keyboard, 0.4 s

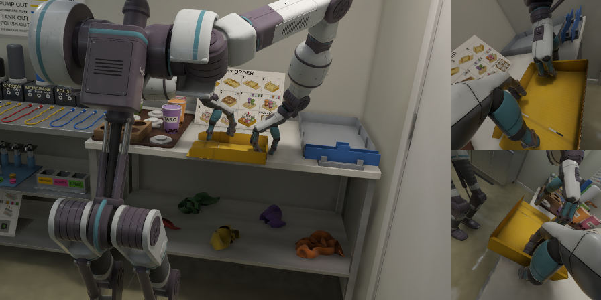R 205 630 1681, 6 100 -1, -98 6 17, 24, tips 22 34 153, 29 77 153, 6 80 154. L 16 580 1712, -2 100 -2, -74 -3 -67, 99, tips 21 2 154, 30 -118 155, 6 -118 154. Base. Camera 1452, 2 35 93, 100 -6 0

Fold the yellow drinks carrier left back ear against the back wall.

R> z7 index 0 4 0 middle -1 1 0 L> a36 r22 w31 k5 q15 j4 x14 thumb 0 -7 0 index 0 7 0 middle 0 6 0
